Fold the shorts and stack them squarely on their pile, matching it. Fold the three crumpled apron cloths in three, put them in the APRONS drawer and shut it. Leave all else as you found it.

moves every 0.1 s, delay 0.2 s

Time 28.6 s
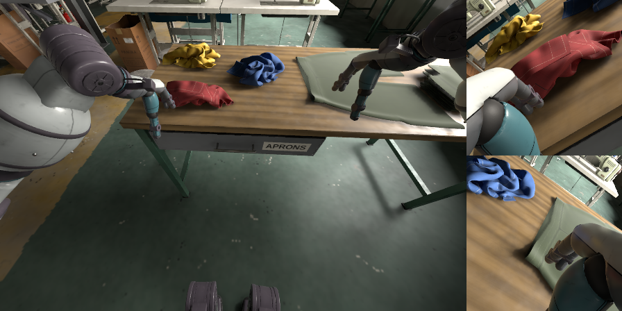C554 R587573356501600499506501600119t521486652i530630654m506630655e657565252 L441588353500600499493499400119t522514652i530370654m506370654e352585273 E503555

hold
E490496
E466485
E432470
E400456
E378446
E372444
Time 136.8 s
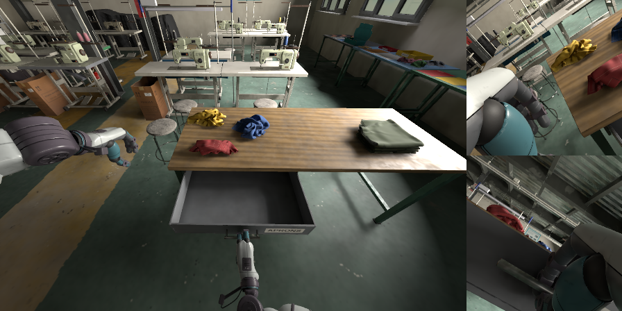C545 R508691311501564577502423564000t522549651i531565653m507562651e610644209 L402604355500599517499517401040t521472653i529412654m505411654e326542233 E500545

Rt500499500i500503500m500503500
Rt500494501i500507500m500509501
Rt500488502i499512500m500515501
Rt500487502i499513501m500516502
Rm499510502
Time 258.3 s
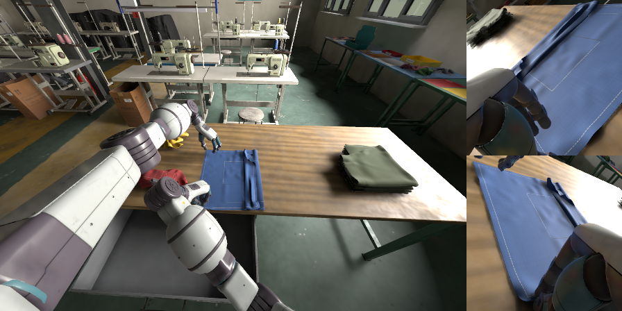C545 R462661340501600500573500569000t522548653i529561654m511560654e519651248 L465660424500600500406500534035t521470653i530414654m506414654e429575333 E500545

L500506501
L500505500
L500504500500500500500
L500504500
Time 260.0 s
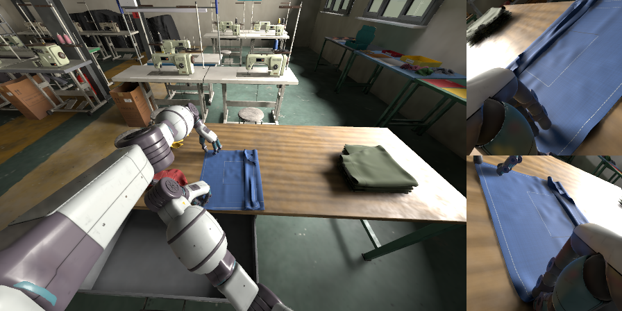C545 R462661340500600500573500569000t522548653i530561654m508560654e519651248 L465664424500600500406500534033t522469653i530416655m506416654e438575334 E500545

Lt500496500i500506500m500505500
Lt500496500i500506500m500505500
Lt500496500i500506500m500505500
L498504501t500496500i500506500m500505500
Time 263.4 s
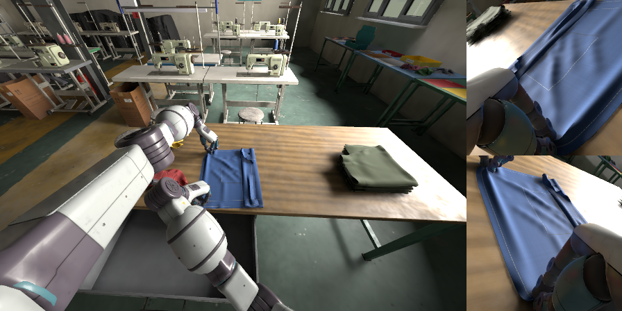C545 R462661340500600500573500569000t522548653i530561654m508560654e519651248 L465664424500600500406500534000t523454654i531436655m508442653e438575334 E500545

R504484502500496500500e497499499 L502487497
R504484501500496500500e497499499 L504484497
R505483501500496500500e498499500 L504483497
R505485501500496500500e497499500 L505485498
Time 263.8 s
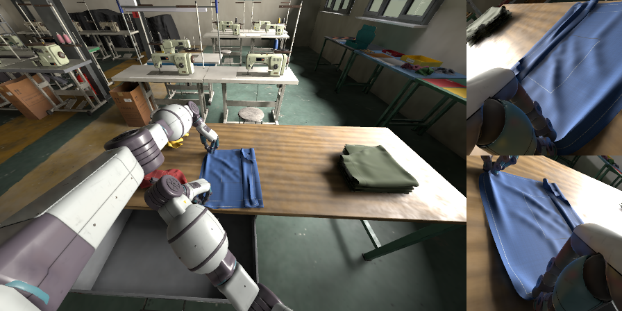C545 R463657340500600500570500571000t521548653i530561654m508560654e519651247 L466661423499600500406499534000t523454654i531436655m508442653e429576332 E500545

R503491501 L502491499
hold
hold
hold
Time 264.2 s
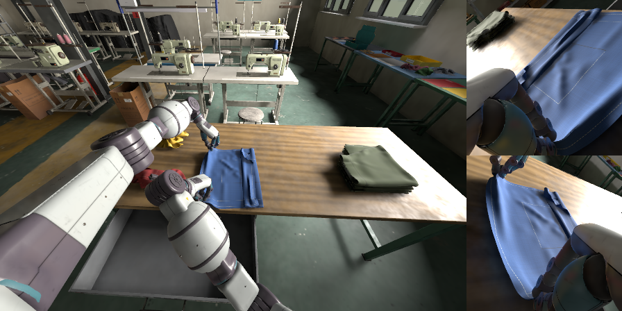C545 R465651340500600500566500575000t521548653i530561654m508560654e518651248 L468655423500600500406499534000t523454654i531436655m508442653e423575332 E500545

hold
hold
hold
hold
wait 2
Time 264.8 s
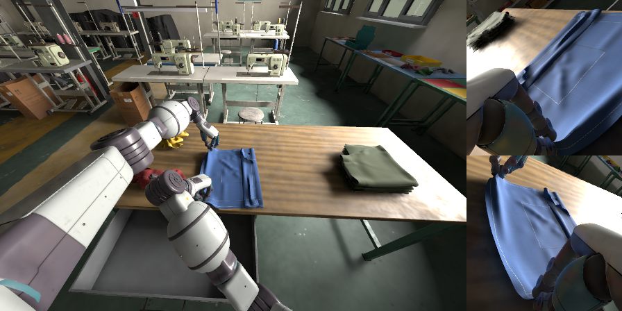C545 R465651340500600500567500575000t521548653i530561654m508560654e518651248 L468655423500600500406500534000t523454654i531436655m508442653e423575332 E500545

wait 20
R501499500 L500499500
R504495500500498500500 L502494500500499500500
R508490501500496500500 L503488501500498499500
R513484501501494499500 L505481502500497498500
R516479500501492499500e511502503 L507477502499496497500
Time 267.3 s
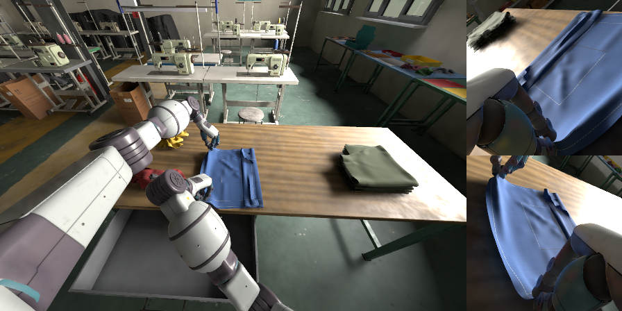C545 R466650340500600500565500576000t521548653i530561654m508560654e519651248 L468654423500600500406500533000t523454654i531436655m508442653e423575331 E500545

R519476500501490499500e512502503 L508473502499495497500
R521474501501490499500e513502505 L508471501499494497500
R522473502502490499500e515502507 L507470501499494497500
R521473502502489499500e515501508 L507470501499494497500
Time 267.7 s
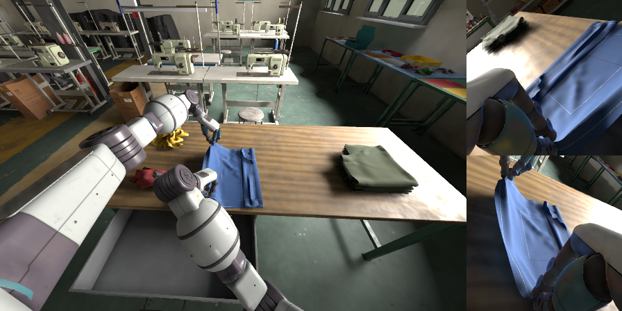C545 R473641341501600502556498583000t521549653i530561654m508560654e523652250 L471644424503600499404504527000t523454654i531436655m508442653e418572331 E500545

R522474502502489499500e514500509 L506470502499494496500
R522474502502490499500e514500510 L506471502500493496500
R523474503502491499500e515499511 L505473501500492496500
R523474503503491499500e515498512 L503474500500492496500
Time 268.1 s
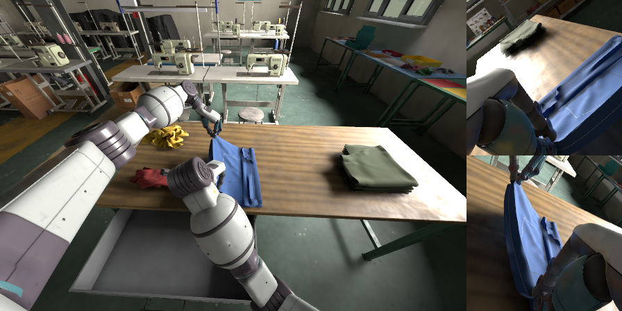C545 R482630342502600505542495590000t521549653i530560654m508560654e529652253 L474631425508600498402508519000t523454654i531436655m508442653e412569331 E500545

R523474504503491499500e517498513 L502474500500492496500
R524476504503491499500e517498514 L501476500500492496500
R523474505503491499500e518496516 L501474500500491496500
R524475505503492499500e519496516 L500476499500491496500
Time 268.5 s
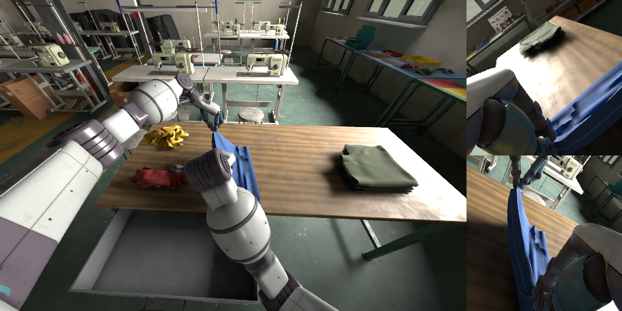C545 R492619343502600509530490595000t521549653i530560654m508560654e536652257 L476620425513599500401513507000t522454654i531436655m508442653e405567329 E500545

R523474506503492499500 L499476498500492496500
R524476506503492499500 L498476498500492496500
R523475507504491500500 L497476498500491496500e479494491
R524475507504491500500 L497476497500491496500e479493491
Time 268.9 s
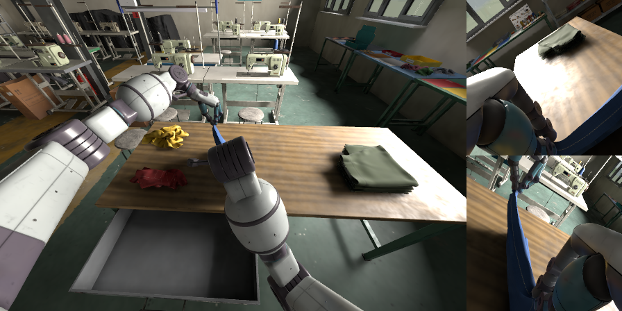C545 R502609345503599514518486597000t521549653i530560654m508560654e543650264 L476610425518598501402518495000t522454654i531436655m508442653e397566326 E500545

R524475508503491499500 L496476496500492496500e480495490
R524475508503492499500 L496476496501492496500e480496490
R523476509504492500500e531488523 L495477495501491496500e478495488
R523475510504492500500e549483526 L495477494501490496500
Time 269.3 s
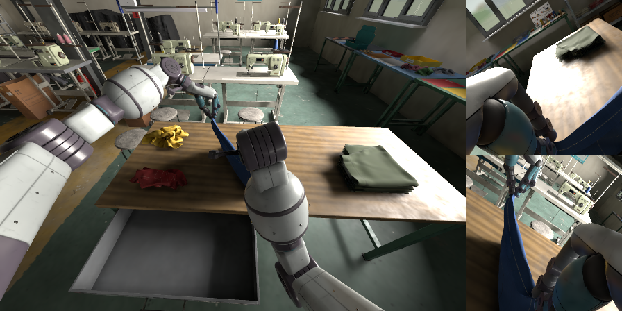C545 R513597349501598520505480598000t520549653i530560654m508560654e551647272 L474598423523597505404523481000t522454654i531436655m508442653e387562321 E500545

R524474511504492500500e557478527 L495476493501490497500
R524474511503492501500e554477523 L495475492502489497500
R523475511503491502500e540481518 L494476491502489497500
R521474512504491502500 L493474491502490497500
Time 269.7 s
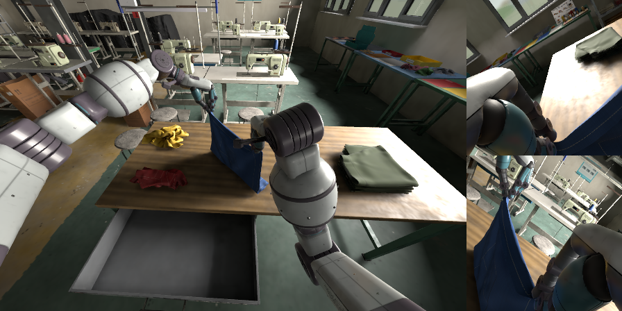C545 R521588353499597525495475597000t520549653i530560654m508560654e566641280 L473589421525596509408527470000t522454654i531436655m508442653e380560318 E500545

R520475512504492501500 L493474490501490496500
R520474513504492501500 L493474489501490496500
R519474514504492501500 L493475488501489497500
R518474515504492501500e523482513 L494475487501489497500
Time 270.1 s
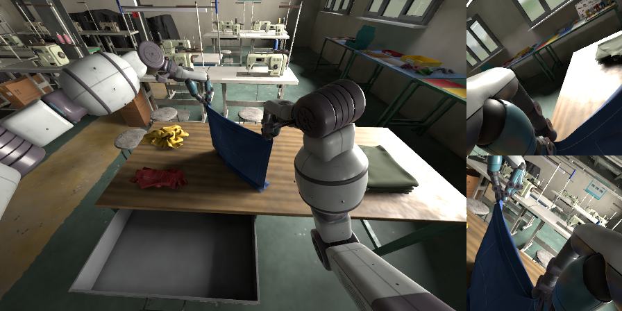C545 R529577358495595529484470594000t520549653i530560654m508560654e578634287 L470578418528595515415532457000t522454654i531437655m508442653e371557312 E500545

R517474516504492501500e540474512 L494474486502490497500
R517473516504492501500e549470510 L494473485502490497500
R515473516503491501500e535474509 L495473483502489497500
R514473517503491501500 L495473482502489498500
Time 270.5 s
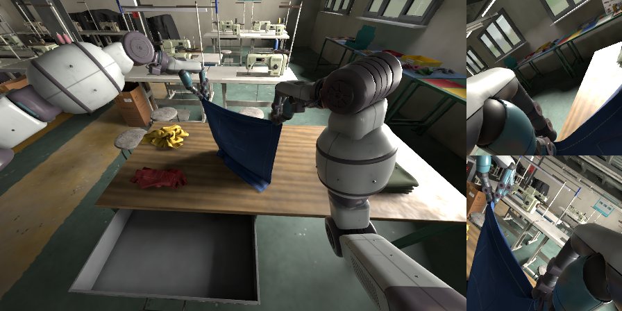C545 R536566364490594533473465590000t520549653i530560654m508560654e589626292 L467568413529593521424536446000t522454654i531437655m508442653e363552305 E500545

R511473518503492502500 L494473481502489498500
R509474519503492502500 L493475481502488498500
R509473520503491502500 L494473480502488498500e485485483
R509473521504491502500 L496473479503488498500e487485484
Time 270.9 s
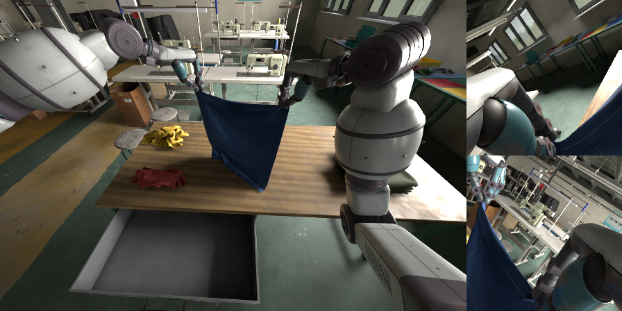C545 R542555372484592535463461585000t520549653i530560654m508560654e598617297 L465557406528592528435540435000t522454654i531437655m508442653e355547298 E500545

R509473521503492502500 L496472478503488498500
R507473520503492502500 L497473478503488498500
R505475518503493502500 L496475480502489498500
R504479517503493502500 L497479482502490499500
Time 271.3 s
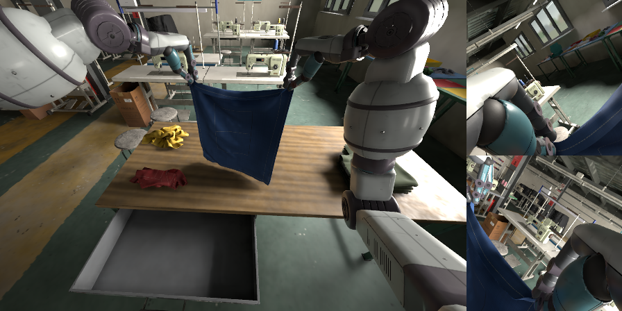C545 R545544380478590537454457578000t520549653i530560654m508560654e599609303 L463545397525590536448544427000t521454654i531437655m508441653e350541292 E500545

R503484514502495501500 L497483486501492499500
R503488510502496501500 L499487490501495499500
R501493505 L500494495
L500498498500499500500
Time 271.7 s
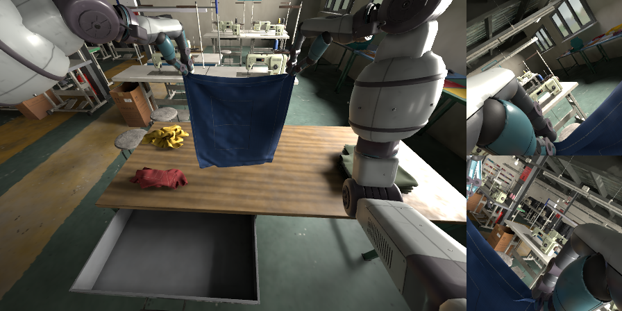C545 R546536387473589537448454572000t520549653i530560654m508560654e599602309 L462537391522588541459547422000t521454654i531437655m508441653e348539289 E500545

hold
hold
hold
hold
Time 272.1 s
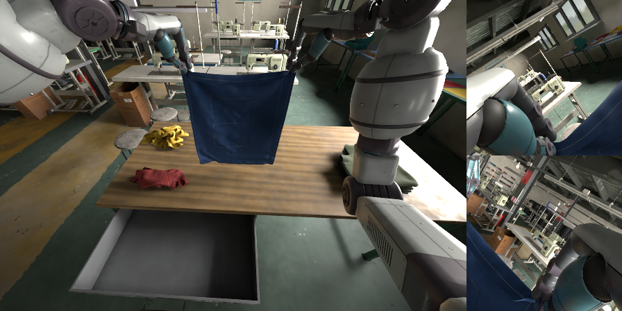C545 R546535387472588538448453571000t520549653i530559654m508560654e598601310 L462536390522588542460547421000t521454654i531437655m508441653e347538288 E500545

hold
hold
hold
hold
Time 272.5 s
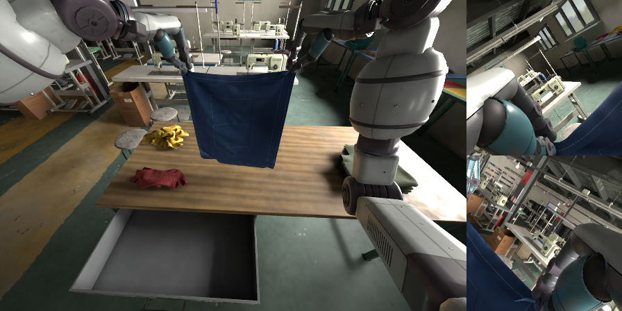C545 R546535387472588538448453571000t520549653i530559654m508560654e598601310 L462536390522588542460547421000t521454654i531437655m508441653e347538288 E500545

hold
hold
hold
hold
